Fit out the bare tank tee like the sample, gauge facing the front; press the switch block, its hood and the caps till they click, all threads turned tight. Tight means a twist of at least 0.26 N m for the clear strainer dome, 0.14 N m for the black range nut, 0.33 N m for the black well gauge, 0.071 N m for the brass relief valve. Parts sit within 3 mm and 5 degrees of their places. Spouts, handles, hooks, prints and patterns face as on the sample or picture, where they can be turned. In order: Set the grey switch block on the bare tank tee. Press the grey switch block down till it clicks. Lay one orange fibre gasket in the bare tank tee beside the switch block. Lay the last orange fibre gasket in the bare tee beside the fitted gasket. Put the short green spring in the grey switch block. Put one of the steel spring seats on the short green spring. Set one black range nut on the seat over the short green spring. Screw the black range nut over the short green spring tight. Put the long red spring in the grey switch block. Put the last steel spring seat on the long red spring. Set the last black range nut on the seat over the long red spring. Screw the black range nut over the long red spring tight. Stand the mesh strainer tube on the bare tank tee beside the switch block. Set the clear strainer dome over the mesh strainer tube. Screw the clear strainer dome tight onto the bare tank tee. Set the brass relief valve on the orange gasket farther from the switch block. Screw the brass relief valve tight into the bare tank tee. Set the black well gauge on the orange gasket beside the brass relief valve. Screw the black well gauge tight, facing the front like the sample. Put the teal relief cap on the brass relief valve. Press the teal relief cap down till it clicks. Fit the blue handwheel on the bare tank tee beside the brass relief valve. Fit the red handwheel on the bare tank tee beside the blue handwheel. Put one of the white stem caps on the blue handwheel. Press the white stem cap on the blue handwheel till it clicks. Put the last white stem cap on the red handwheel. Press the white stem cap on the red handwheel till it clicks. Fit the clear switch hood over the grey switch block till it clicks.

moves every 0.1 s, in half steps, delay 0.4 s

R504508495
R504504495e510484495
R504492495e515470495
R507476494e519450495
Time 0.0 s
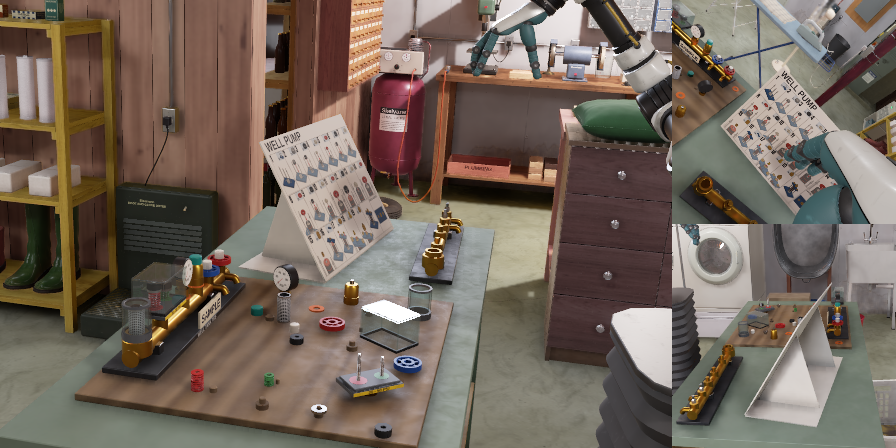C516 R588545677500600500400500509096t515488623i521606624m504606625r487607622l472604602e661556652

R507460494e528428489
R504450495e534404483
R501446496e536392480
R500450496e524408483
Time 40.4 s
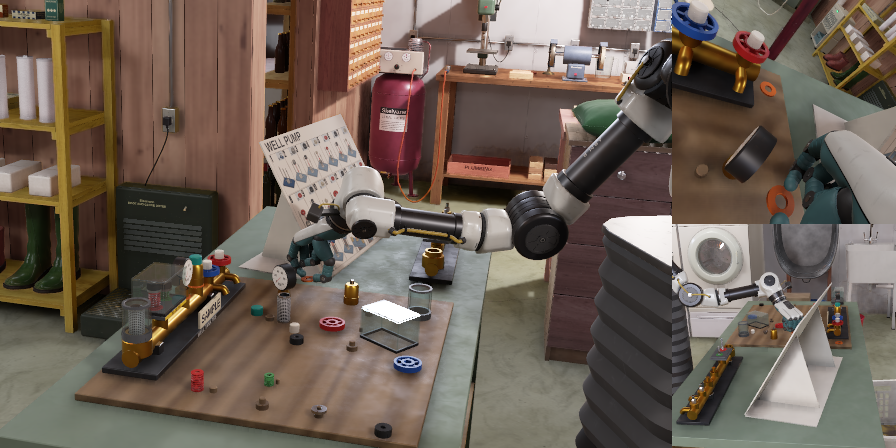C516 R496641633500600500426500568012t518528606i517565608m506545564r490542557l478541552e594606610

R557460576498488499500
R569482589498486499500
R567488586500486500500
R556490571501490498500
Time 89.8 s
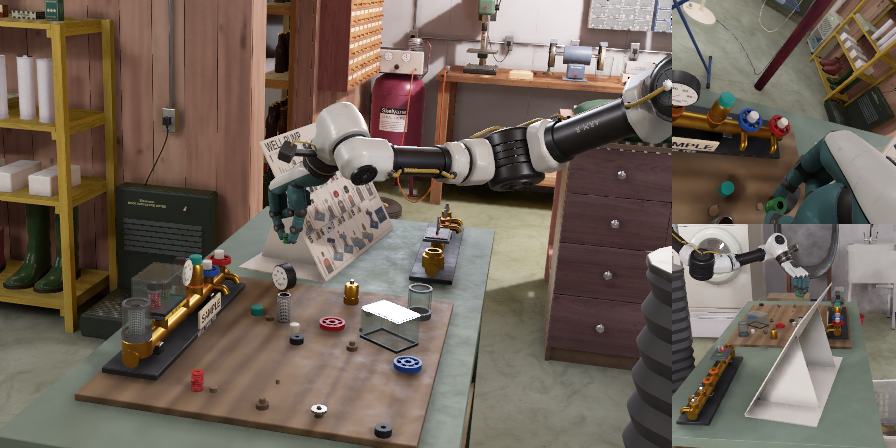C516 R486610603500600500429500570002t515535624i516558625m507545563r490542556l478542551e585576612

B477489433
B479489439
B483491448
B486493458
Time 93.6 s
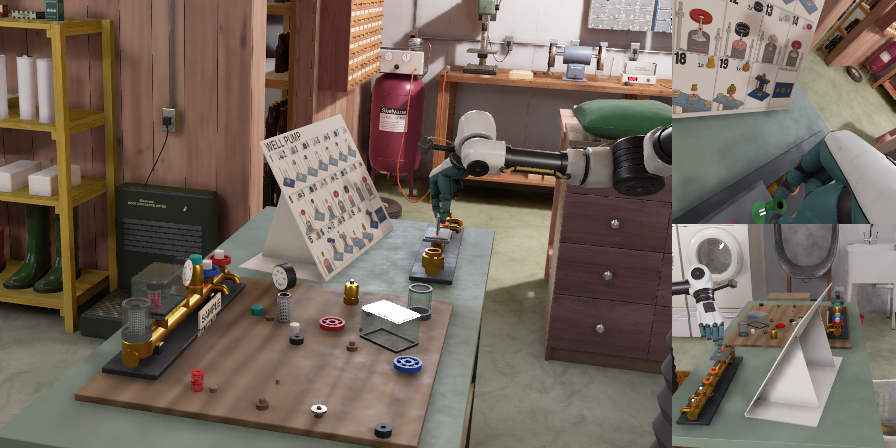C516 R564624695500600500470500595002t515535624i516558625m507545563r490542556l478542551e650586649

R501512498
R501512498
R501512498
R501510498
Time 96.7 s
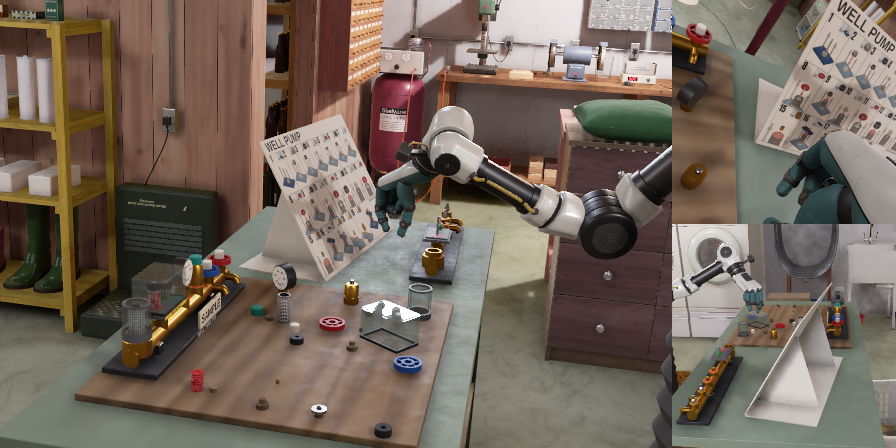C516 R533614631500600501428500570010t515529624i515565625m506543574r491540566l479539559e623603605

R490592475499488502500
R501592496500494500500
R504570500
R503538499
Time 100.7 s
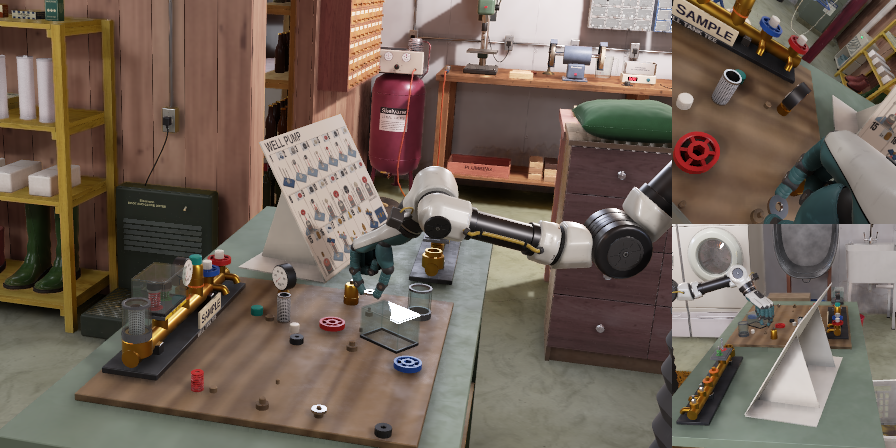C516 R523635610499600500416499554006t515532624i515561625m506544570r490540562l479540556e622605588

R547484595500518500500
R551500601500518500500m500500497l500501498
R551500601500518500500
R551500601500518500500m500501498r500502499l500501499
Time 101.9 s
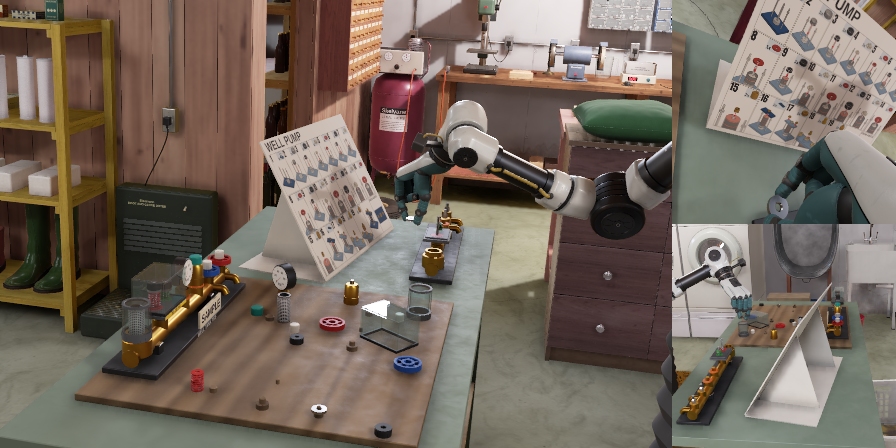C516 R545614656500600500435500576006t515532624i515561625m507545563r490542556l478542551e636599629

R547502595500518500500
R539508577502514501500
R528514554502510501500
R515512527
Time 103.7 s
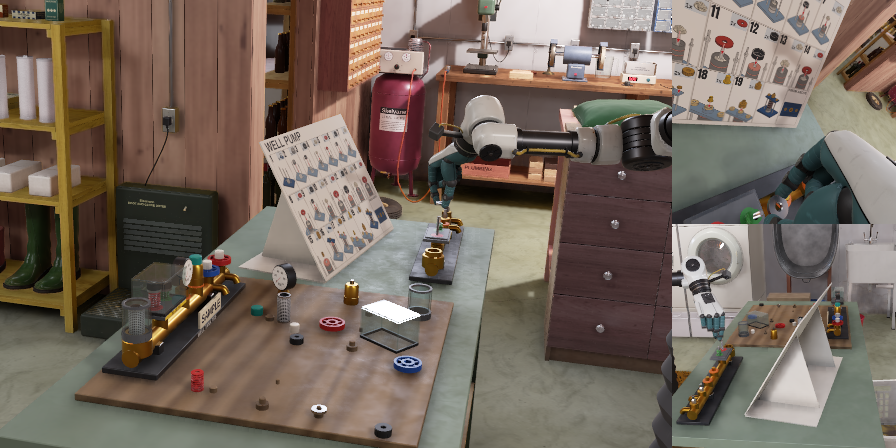C516 R563616695500600500454500589006t515532624i515561625m507545563r490542556l478542551e655575657

hold
hold
R501502498
R501506498499502502500
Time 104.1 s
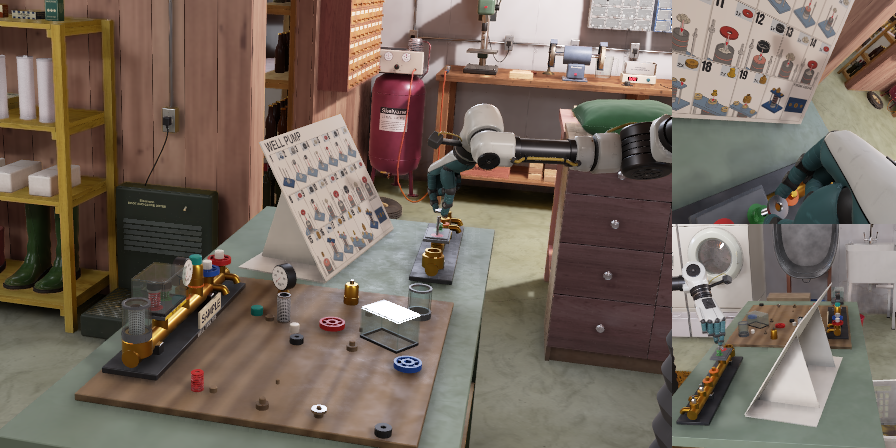C516 R563621694500600500454500589006t515532624i515561625m507545563r490542556l478542551e655579654

R501510498
R501512498
R501512498
R499510497
R499510497
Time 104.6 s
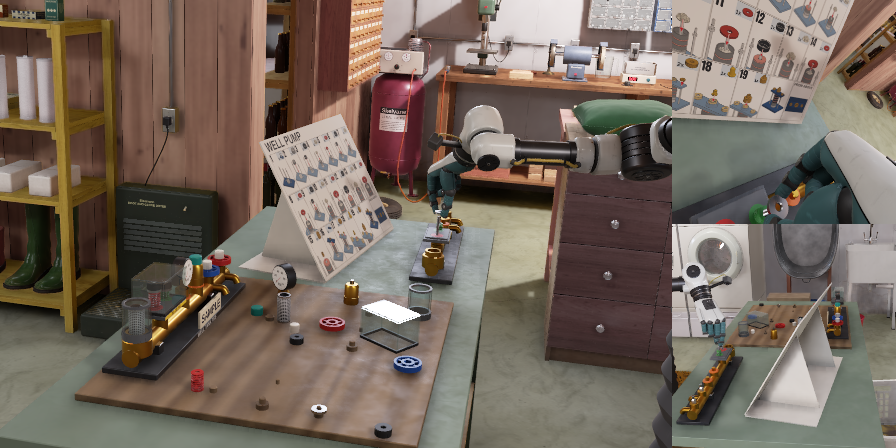C516 R563622695499600500455500589006t515532624i515561625m507545563r490542556l478542551e655579654

R501510498
R501510498
R501512498
R499512497
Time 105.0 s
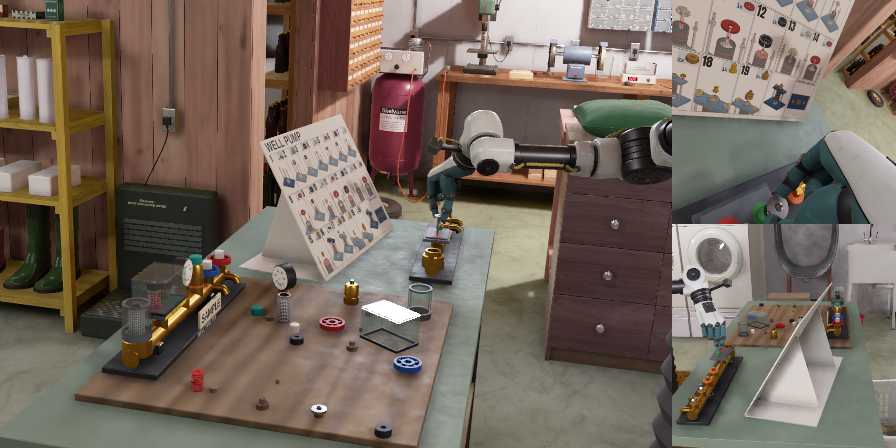C516 R563624695499600500455500589006t515532624i515561625m507545563r490542556l478542551e655581653

R501510498
R501508498
hold
hold
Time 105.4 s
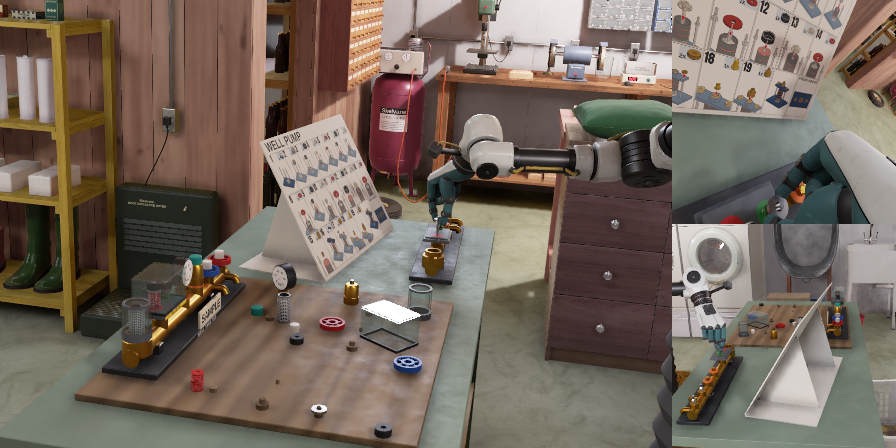C516 R563626695499600500455500589006t515532624i515561625m507545563r490542556l478542551e655582652

hold
Rt500508498i501493498
Rt500501500i500499500
Rt500498500i500502500
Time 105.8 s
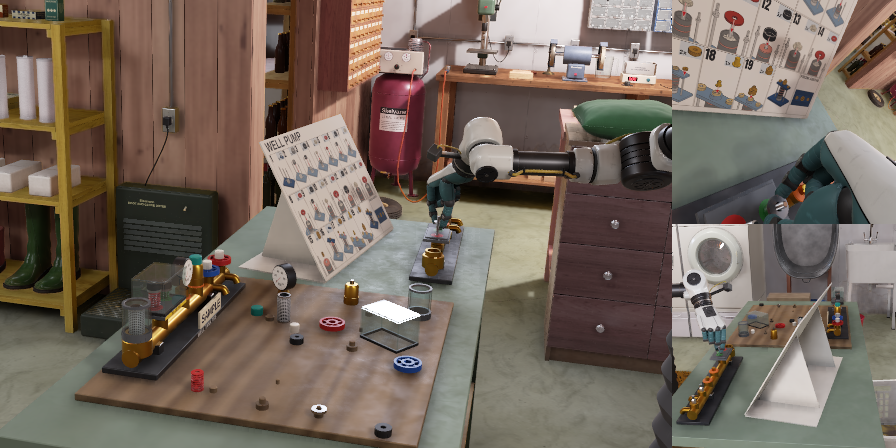C516 R563627695499600500455500589006t515532624i515561625m507545563r490542556l478542551e654583652

Rt500496500i500504500
Rt500492500i500508500m500500502r500499502l500499501
Ri500508500m500497504r500497503l501497503
Rt500496500i500504500m500498508r500498506l500499504
Rm500499507r500499504l500499503
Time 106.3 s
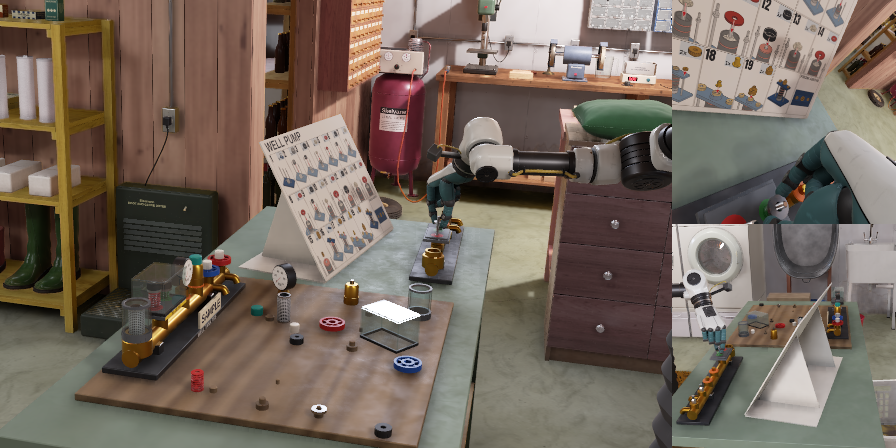C516 R563627694499600500455500589009t515530625i515563625m507545563r490542556l478542551e654583652

Rm499501506r500500503l500501504
Rm499501504r500500502l501499504
R501492498r500500502l501499504
R501476498r500500502
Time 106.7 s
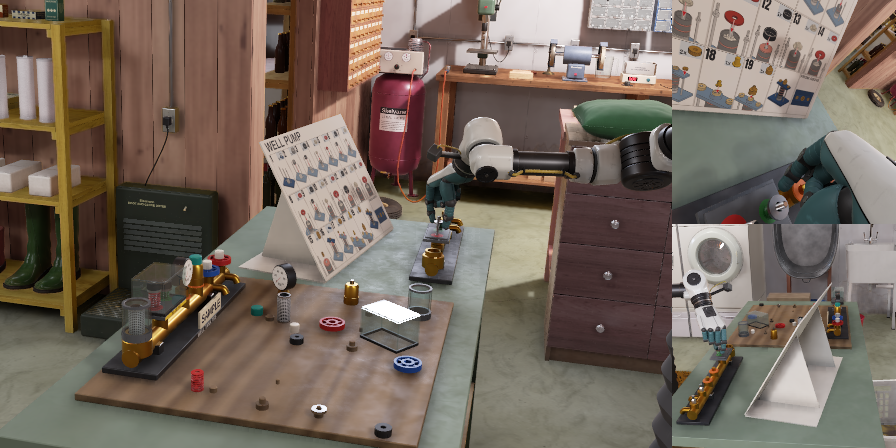C516 R563627695499600500455500589018t515523625i515571625m507542569r490540561l478540554e654583652

R497454492500496500500r500500502
R492438482500490500500r500500502
R481442460500480500500m500500501
R467466436501470498500
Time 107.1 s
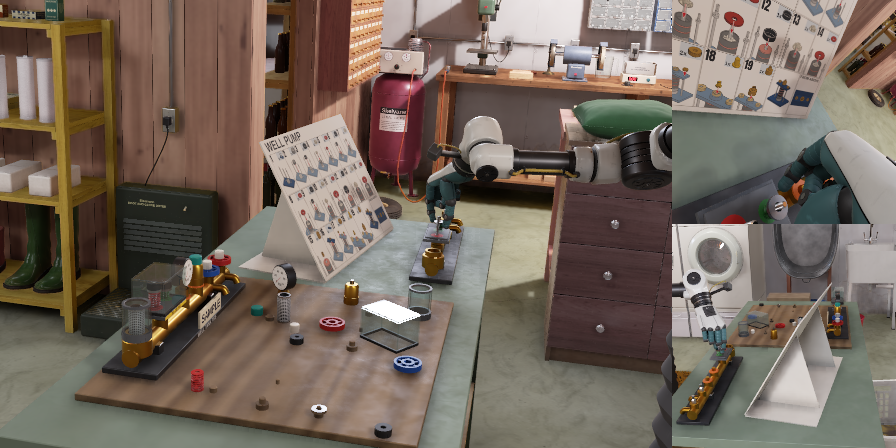C516 R563626694499600500455500589019t515523625i515570625m506543573r490540564l479539559e655583652

R455486416501464498500
R452498408500462500500
R452500408500462500500
R454502409500460500500
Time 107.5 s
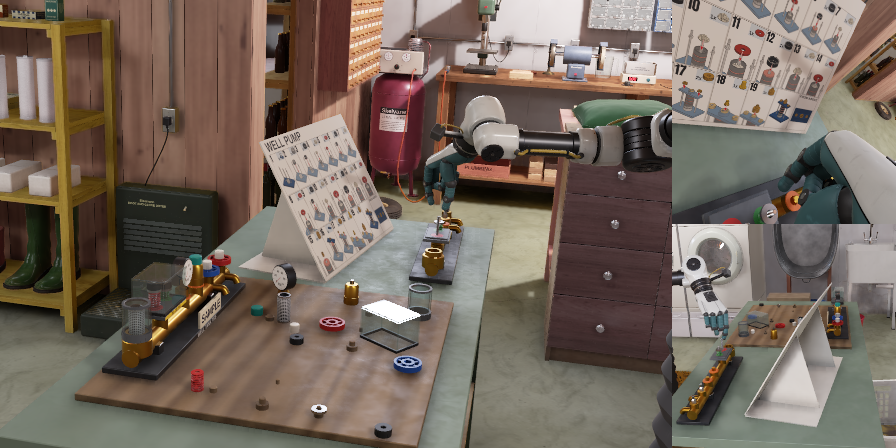C516 R561615689499600500446500584019t515523625i515570625m506543574r490540566l479539560e656576656

R453502411500460500500
R453502411500462500500
R452500408499462502500
R454500409500462500500
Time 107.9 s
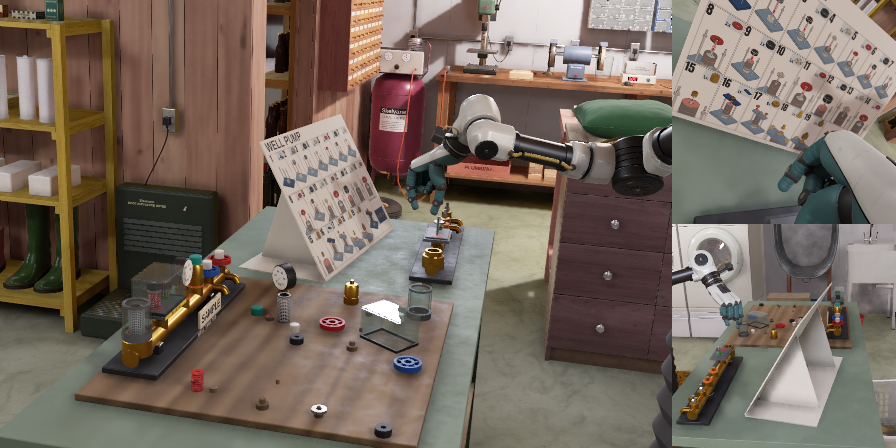C516 R552614674500600500428500570019t515523625i515570625m506543574r490540566l479539560e649585649

R456502410500460500500
R456502410500462500500
R456502410500462500500
R455500412500462500500
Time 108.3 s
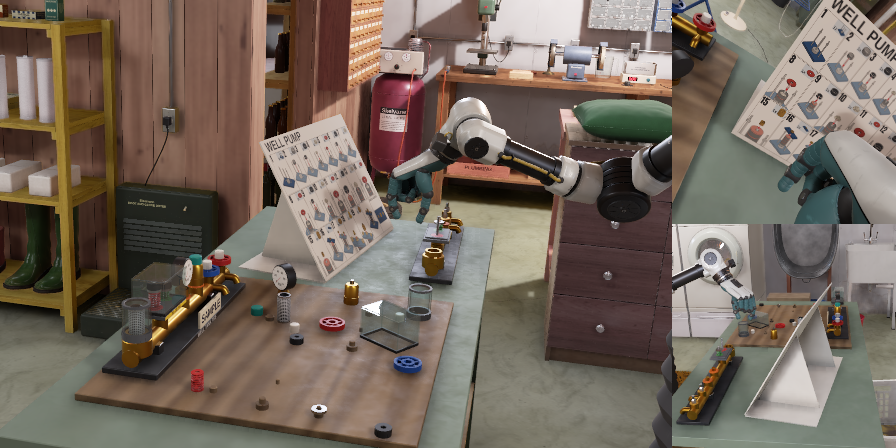C516 R541614654500600500411500545019t515523625i515570625m506543574r490540566l479539560e640594637

R460500420500466500500
R469500436499472502500
R481500456499482502500
hold
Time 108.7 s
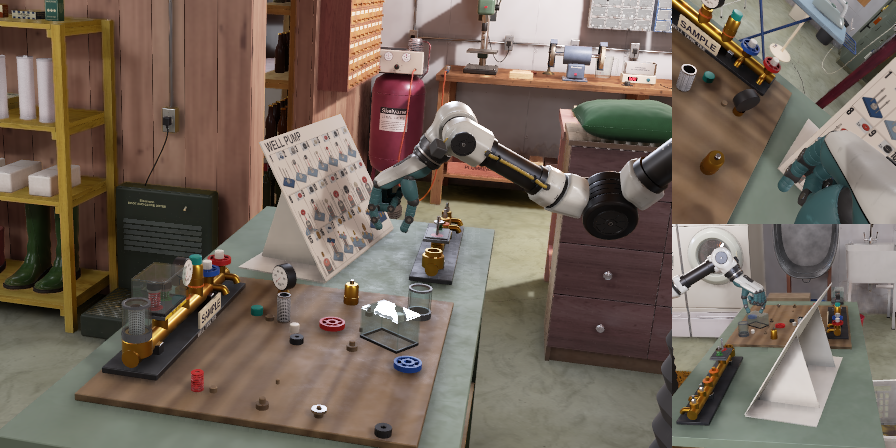C516 R532614636501600500402500519019t515523625i515570625m506543574r490540566l479539560e630599623

R500500494500498500500
hold
hold
hold
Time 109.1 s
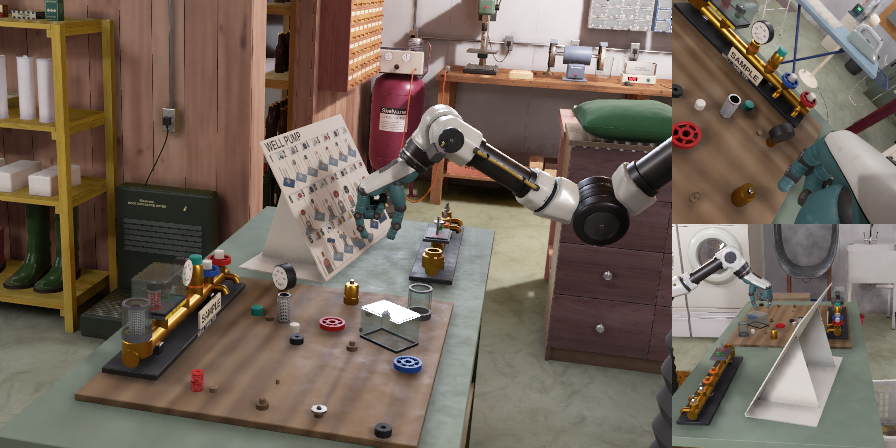C516 R526614625500600500400500502019t515523625i515570625m506543574r490540566l479539560e623599614

hold
hold
R503500499
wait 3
B501499504
B505497517
R503500499 B510495534
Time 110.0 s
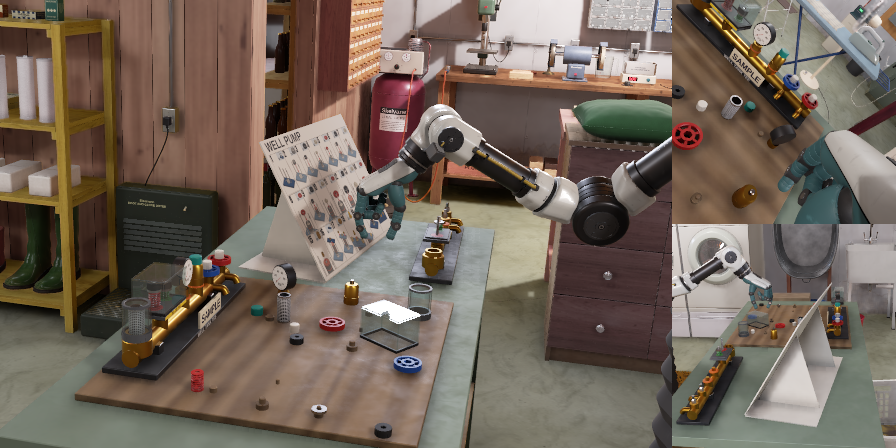C516 R526614624500600500400500502019t515523625i515570625m506543574r490540566l479539560e622599613

B514492549
B517490559
B518490563
B518491563
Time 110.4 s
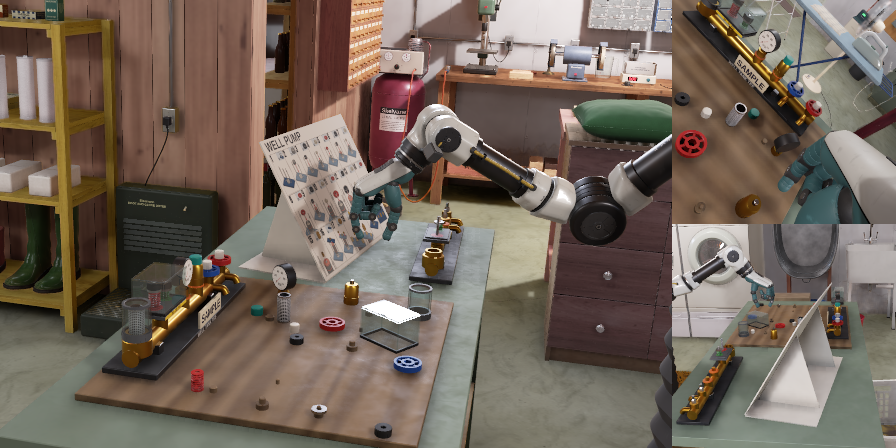C516 R524614621500600500400500499019t515523625i515570625m506543574r490540566l479539560e620599613

B516492555
B512493543
B507496527
hold
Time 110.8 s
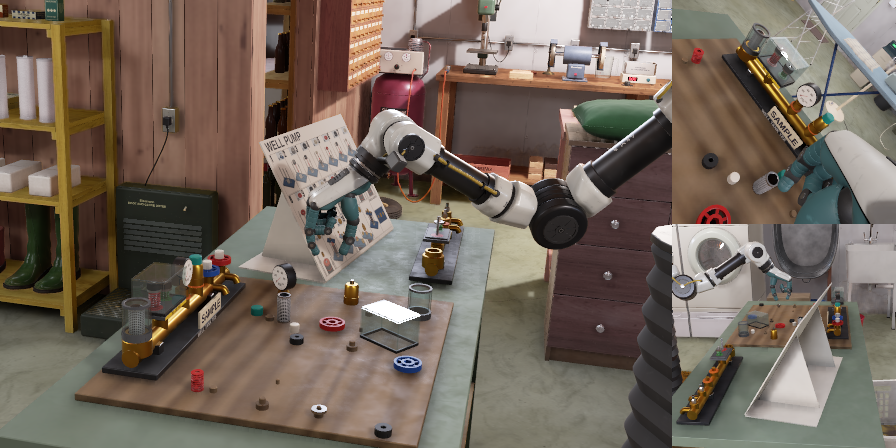C516 R504614598500600500402500482019t515523625i515570625m506543574r490540566l479539560e601599605

hold
hold
hold
hold
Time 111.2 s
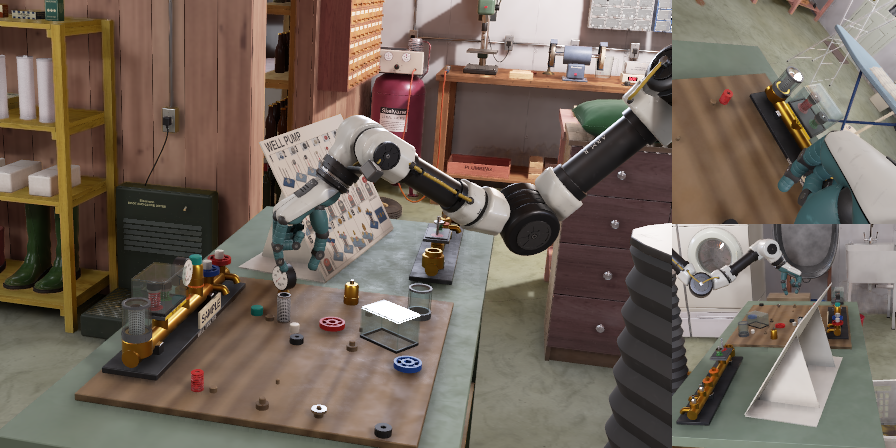C516 R492614575501600500405501469019t515523625i515570625m506543574r490540566l479539560e587599597

hold
hold
hold
hold
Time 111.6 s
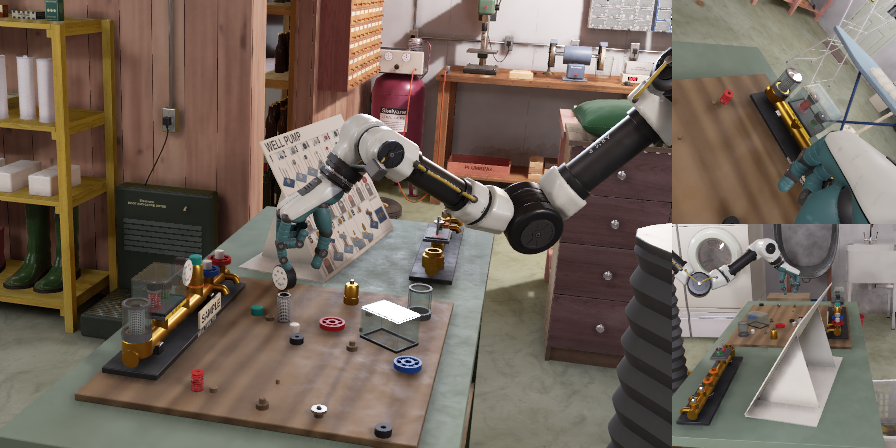C516 R493614576500600500405500469019t515523625i515570625m506543574r490540566l479539560e587599597

hold
hold
R502520501t500501500
R500542504
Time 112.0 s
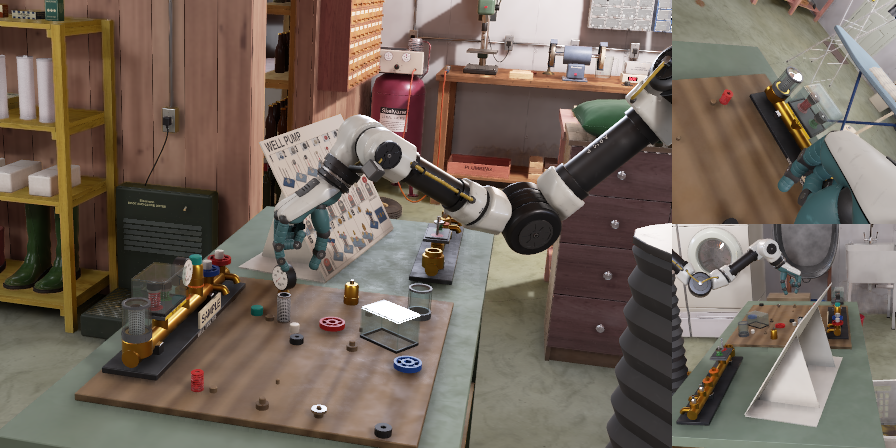C516 R492614576500600500405500469019t515523625i515570625m506543574r490540566l479539560e587599597

R500566504
R501578503
R503586499
R503582499
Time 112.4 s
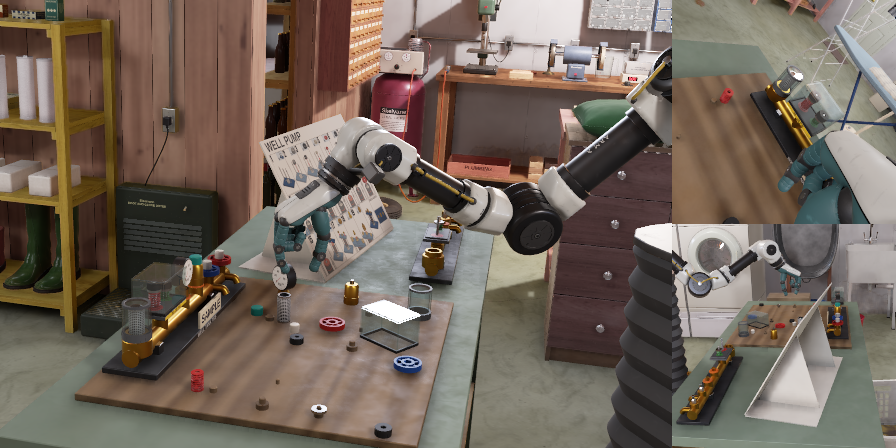C516 R492616576500600500405500469018t515523625i515570625m506543574r490540566l479539560e587599597

R503568499
R503550499
R503526499
R503510499
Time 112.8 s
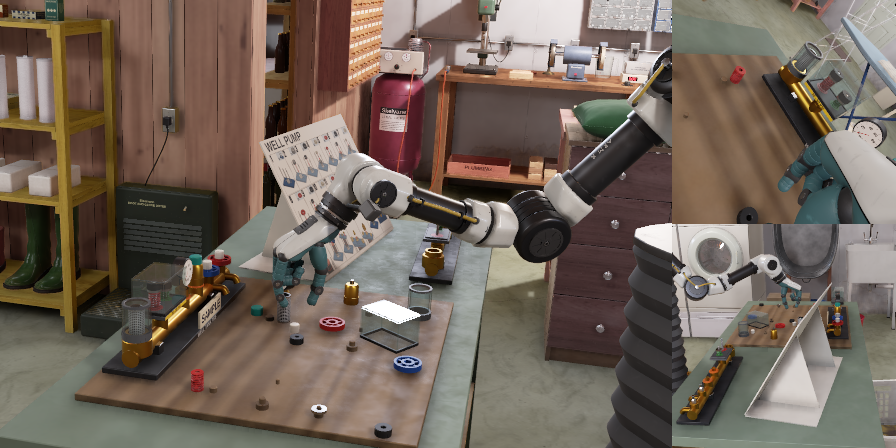C516 R492632577501600500405501469018t515524625i515570625m506543574r490540566l479539560e591602597

hold
hold
R502512501
R502522501
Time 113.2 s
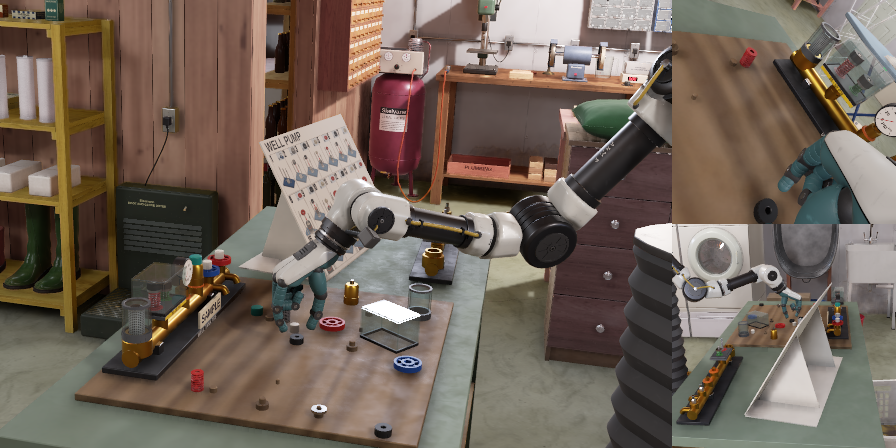C516 R492641577500600500405500469018t515524625i515570625m506543574r490540566l479539560e593604595

R503526499500502500500
R501522498
hold
hold
hold
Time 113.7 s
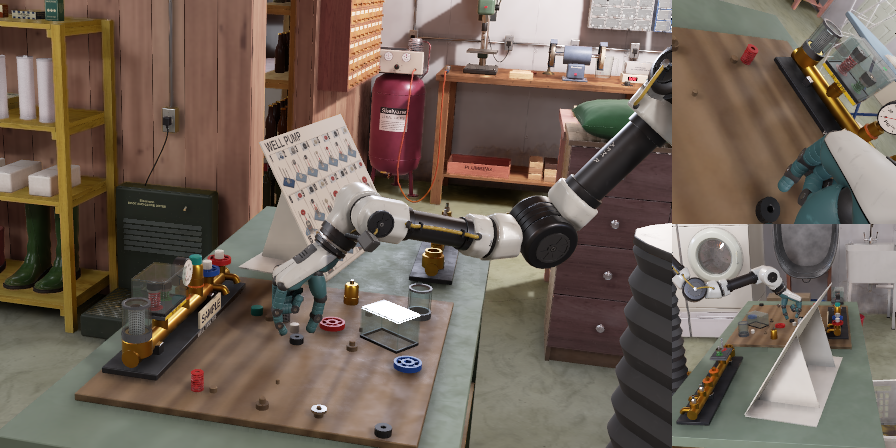C516 R492643577500600500405500469018t515524625i515570625m506543574r490540566l479539560e594604595

Rt500506500i499495500
hold
Rt500506500i500495500
Rt500505500i501494500
Rt500505500i501494500
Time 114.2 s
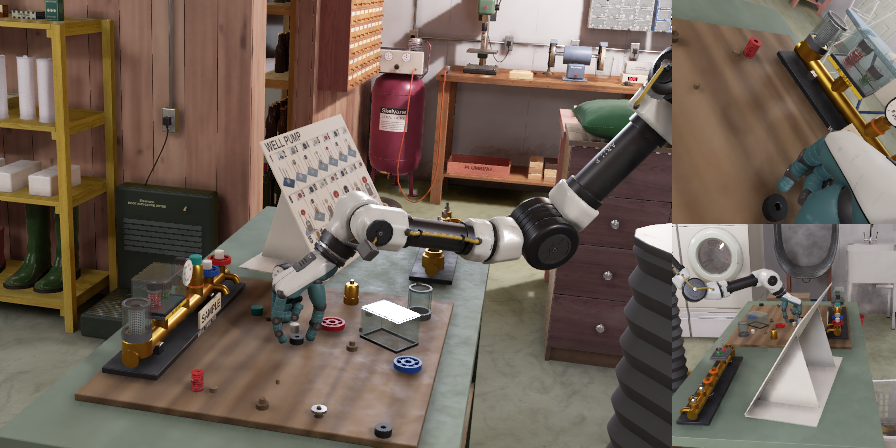C516 R492646577500600500405500470018t515524625i515570625m506543574r490540566l479539560e594605594

Rt500503500i500497500
R503502499t501507498i501494498m500500499
R503500499t501513496i502487496m500500497r500500497l500500498
R501486498t502518494i503483494l501500497
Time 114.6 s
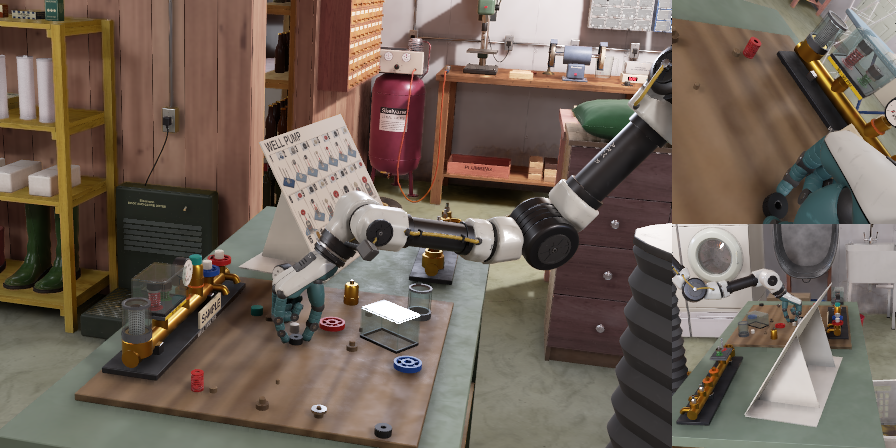C516 R492646577500600500405500470009t515530625i515565626m506543574r490540566l479539560e594605594

R501468498i502483494m500500497r500500497
R500444500t501518494i502482494m500500497r500500497l501501497
R504426501m500500497r500500497
R506416500499494502500m500500497r500500497l500500498
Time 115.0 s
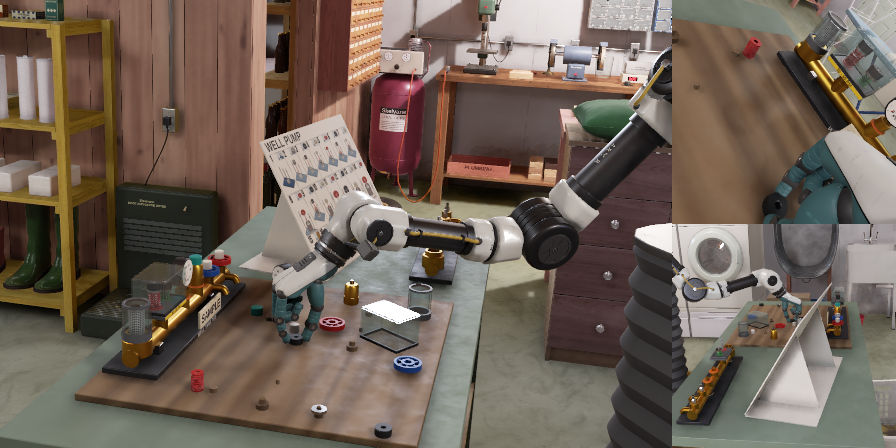C516 R492646577500600500405500470006t515532625i516563626m506543573r490540565l479539559e594605594

R508420501500486500500m500500497r500500497l500500498
R510440502500476500500
R512460502500468500500m500500497r500501498l500501498
R517476507500462500500
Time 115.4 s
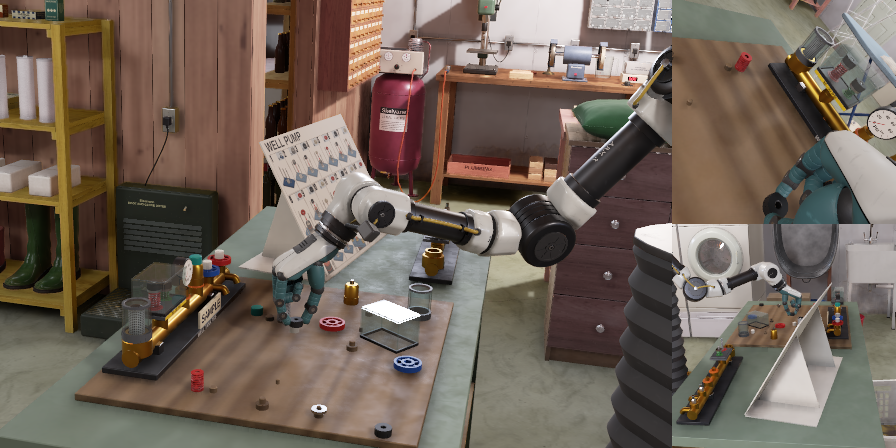C516 R492636577500600500404500470005t515533625i515563625m506544569r490540561l479540555e593604596

R521480508500460500500m500500497l500501498
R525484508500460500500m500501498r499501499
R527486508498460499500
R527488508498462499500
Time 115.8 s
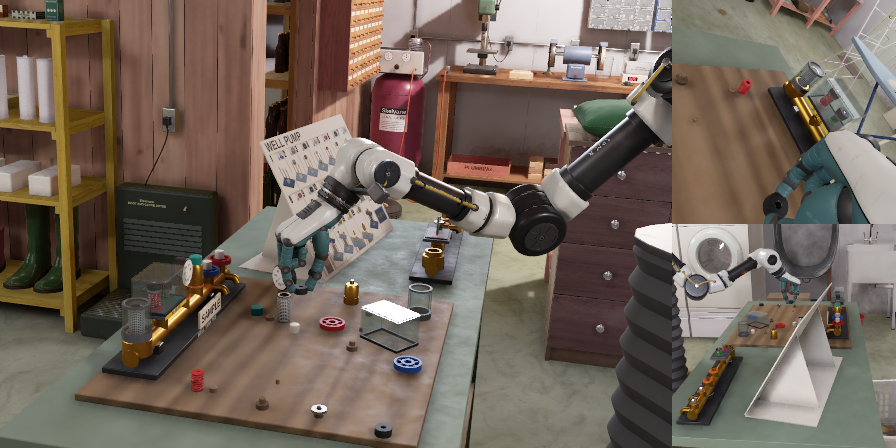C516 R493623578499600500410500456005t515533624i515563625m506544566r491540558l479540553e590600601

R528490511500462500500m500501499r500501499l500501499
R528492511500462500500
R528490511500460500500
R527490508500460500500
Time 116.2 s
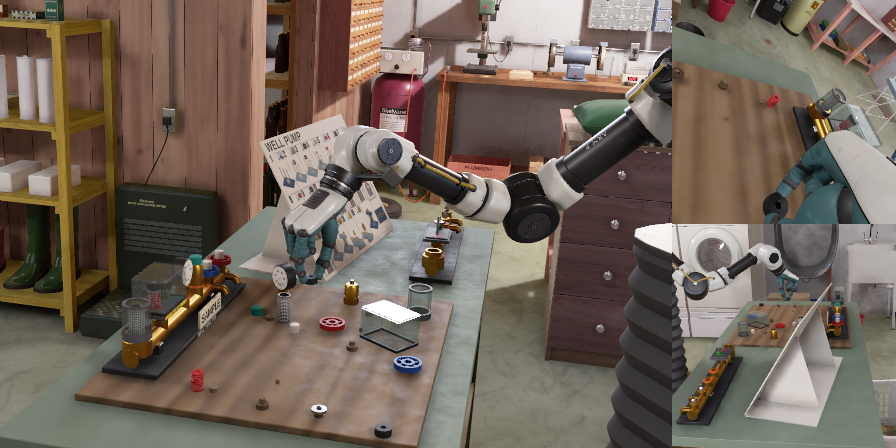C516 R498619579499600500426500433006t515533624i515563625m506544563r490541557l479541551e589597610

R527490508500462500500
R527492508500462500500
R526492510498462499500
R528490511499460497500
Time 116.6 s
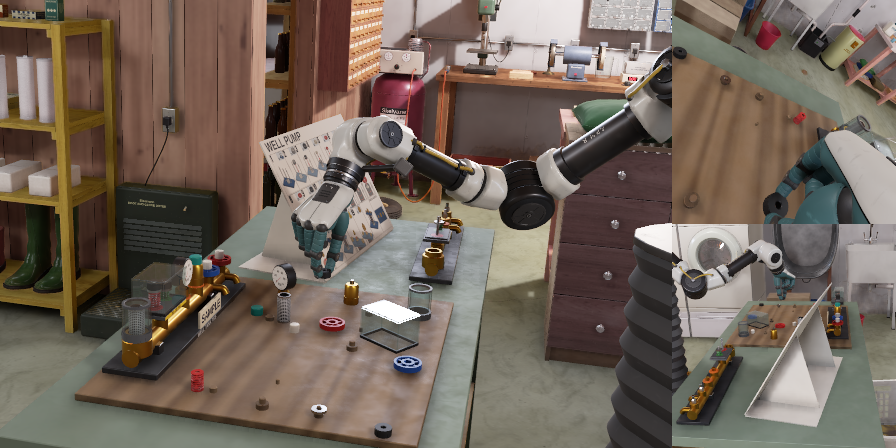C516 R503617582499600500446500416006t515533624i515563625m506545562r490542556l478542551e589593617

R528490511501460498500
R529492509500462500500
R527492508500462500500
R529490509500462500500
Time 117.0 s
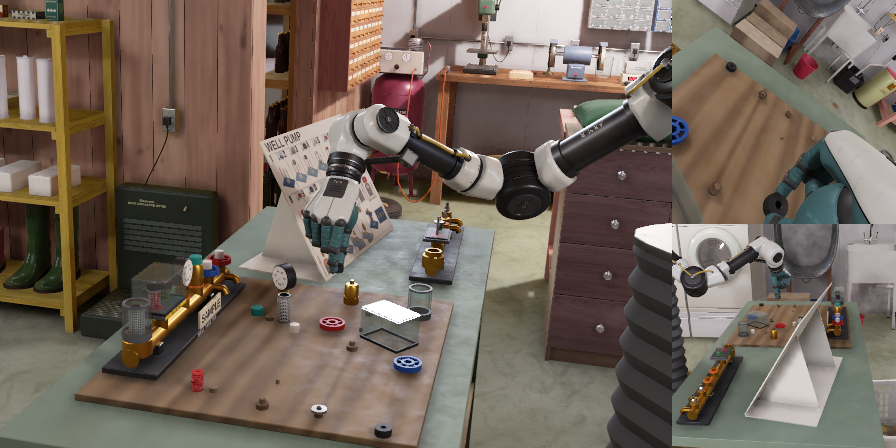C516 R508615584499600499471499404006t515533624i515563625m506545562r490542556l478542550e588590620

R529490509500460500500
R528492511500462500500
R525492508500464500500
R523494507501470498500
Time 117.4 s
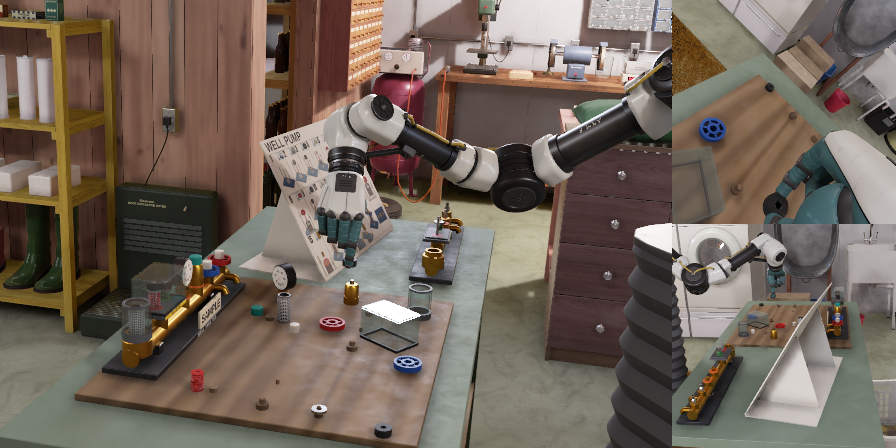C516 R513614586500600499498499400006t515533624i515563625m506545562r490542556l478542550e586587621

R518494505501476498500
R510496502500486500500
hold
R504502500
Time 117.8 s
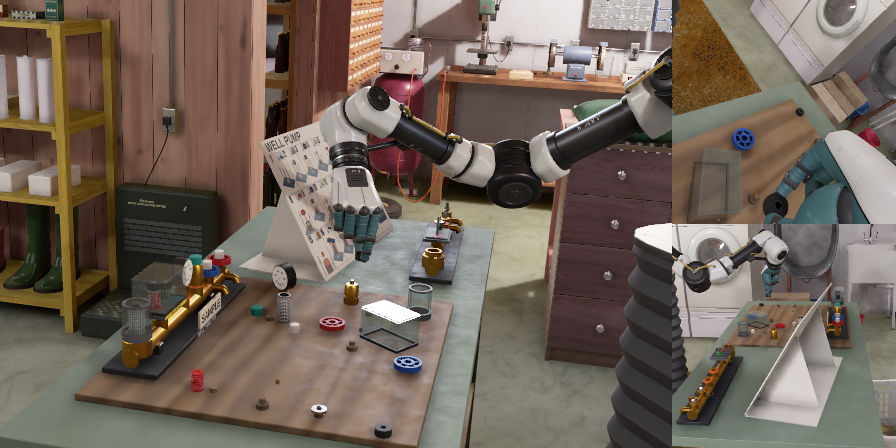C516 R518612588499600499524499403006t515533624i515563625m506545562r490542556l478542550e585586621

hold
hold
B499499499
B497495494
